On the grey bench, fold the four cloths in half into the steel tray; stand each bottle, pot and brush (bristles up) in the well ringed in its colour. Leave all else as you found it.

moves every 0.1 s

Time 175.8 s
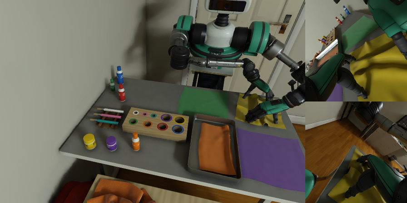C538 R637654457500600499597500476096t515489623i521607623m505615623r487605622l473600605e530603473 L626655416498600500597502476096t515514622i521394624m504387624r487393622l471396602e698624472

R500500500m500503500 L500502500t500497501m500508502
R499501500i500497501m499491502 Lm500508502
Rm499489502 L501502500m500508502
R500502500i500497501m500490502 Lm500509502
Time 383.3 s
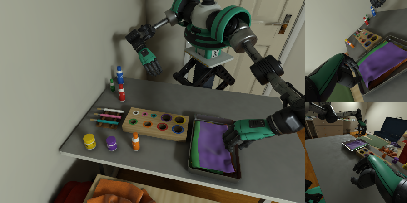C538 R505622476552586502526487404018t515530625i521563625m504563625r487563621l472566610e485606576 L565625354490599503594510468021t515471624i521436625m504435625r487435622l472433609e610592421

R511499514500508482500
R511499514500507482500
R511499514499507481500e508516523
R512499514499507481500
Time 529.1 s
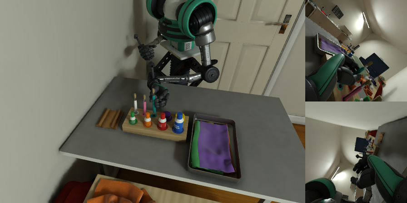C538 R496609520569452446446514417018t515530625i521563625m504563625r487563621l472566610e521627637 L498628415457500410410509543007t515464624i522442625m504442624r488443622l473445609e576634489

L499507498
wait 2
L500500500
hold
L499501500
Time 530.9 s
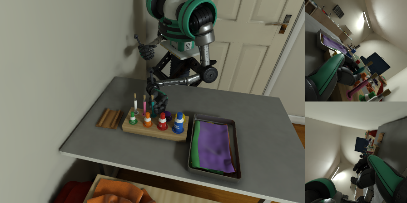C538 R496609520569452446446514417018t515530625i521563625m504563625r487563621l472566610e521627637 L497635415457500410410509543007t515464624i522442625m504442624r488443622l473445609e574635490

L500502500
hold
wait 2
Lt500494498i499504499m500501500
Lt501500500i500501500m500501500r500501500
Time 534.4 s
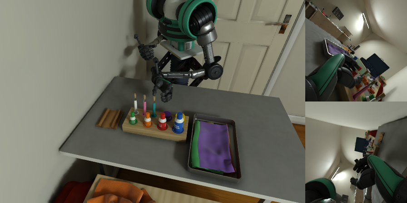C538 R496609520569452446446514417028t515526625i521568625m504568625r487569621l472571610e521627637 L503627428456501410411511544029t515475625i521431626m504431626r487431622l473428609e583632496

Rt500483500i500516500m500516500r500513501l500515500 L501486504501501496500t500516500i500484500m500484500r500488500l500487500
Rt500482500i500517500m500517500r500515501l500517499 L500483505502502494500t500517500i500483500m500483500r500486500l500486500
Rt500482500i500517500m500517500r500517501l500516497 L500481505502502492500t500518500i500483500m500483500r500483500l500486499
Rt500482500i500515501m500518500r500518500l500514496 L498481504502502492500t500518500i500484500m500483500r500482500l500486497
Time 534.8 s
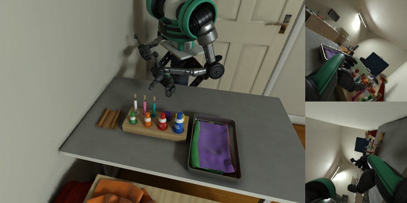C538 R496610520569452446446514417072t515503625i521590625m504590626r487589623l472592608e521627637 L503620430454508411413517546072t515497625i521409626m504409626r487411622l473409609e585631496

Rt500483499i500516500m500518500r500516499l500513494 L497482502502502492500t501518498i500483498m500483499r500480500l500487495e501500494
Rt500488498i500512499m500513500r500515499l500510495 L496483502502502492500t501512498i500488498m500487499l499488494
Ri500507498 L495483502502502491500r500492499
L496485502502502492500r500497499
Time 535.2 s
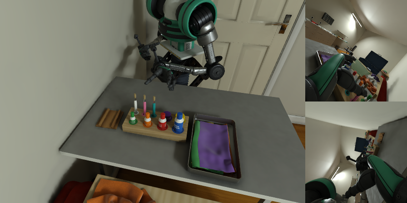C538 R496609520569452446446514417096t515489623i521603625m504606626r487606622l473602604e521627637 L501614431453516413417526550096t515512623i521394624m504394625r487394622l472397603e585631494

L497488502501502494500
L498491501501501496500r500499500
L498493501501501497500
hold
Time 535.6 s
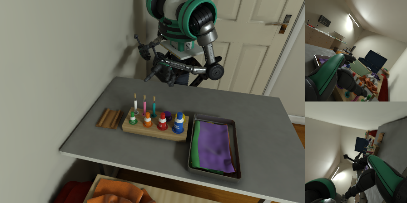C538 R496609520569452446446514417096t515488623i521601626m504606626r487607622l473602603e521627637 L501610432453521414420530552096t515512623i521394624m504394625r487393621l472397603e584632494

hold
hold
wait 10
B496500500
B484500500
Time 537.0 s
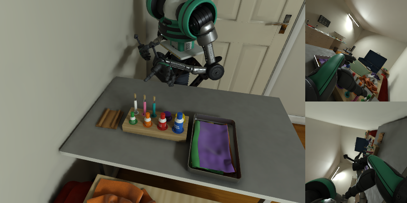C538 R496610520569452446446514417096t515488623i521601626m504606626r487607622l473602603e521627637 L501611432453521414420530552096t515512623i521394624m504394625r487393621l472396603e584632494

B468500500
B455500500
B447500500
B445500500
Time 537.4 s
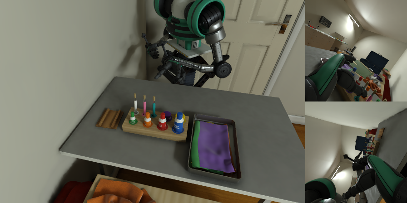C538 R511609527569452446446514417096t515488623i521601626m504606626r487607622l473602603e536627644 L516610439453520414420530551096t515512623i521394624m504394625r487393621l472396603e599632501

B451500500
B463500500
L496501498 B479500500
hold
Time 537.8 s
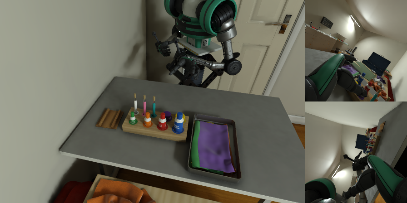C538 R527609534569452446446514417096t515488623i521601626m504606626r487607622l473602603e550627651 L531610446452520414420530552096t515512623i521394624m504394625r487393621l472396603e613632508

hold
hold
hold
hold
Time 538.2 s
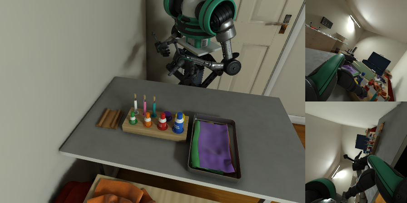C538 R525610534569452446446514417096t515488623i521601626m504606626r487607622l473602603e550627651 L530611446453521414420530552096t515512623i521394624m504394625r487393621l472396603e613632508

hold
hold
hold
hold
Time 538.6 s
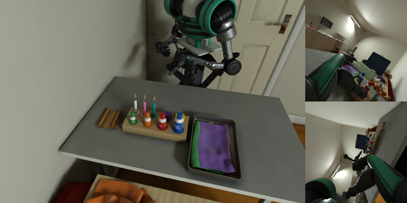C538 R526610534569452446446514417096t515488623i521601626m504606626r487607622l473602603e551627651 L530611446453521414420530552096t515512623i521394624m504394625r487393621l472396603e613632508

hold
hold
hold
hold
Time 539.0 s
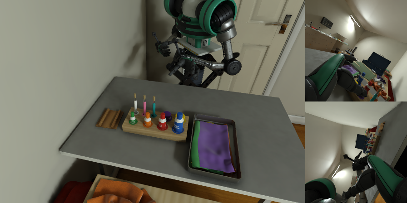C538 R526609534569452446446514417096t515488623i521601626m504606626r487607622l473602603e551627651 L530610446453520414420530552096t515512623i521394624m504394625r487393621l472396603e613632508

hold
hold
hold
hold
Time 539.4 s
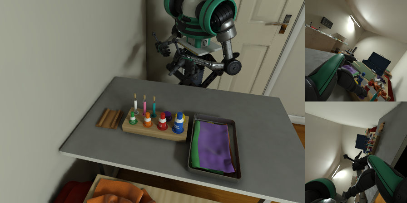C538 R526609534569452446446514417096t515488623i521601626m504606626r487607622l473602603e550627651 L530610446453521414420530552096t515512623i521394624m504394625r487393621l472396603e613632508

hold
hold
hold
hold
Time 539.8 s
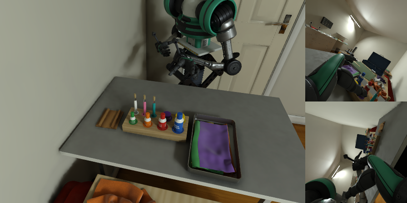C538 R526609534569452446446514417096t515488623i521601626m504606626r487607622l473602603e550627651 L530610446453521414420530552096t515512623i521394624m504394625r487393621l472396603e613632508

done
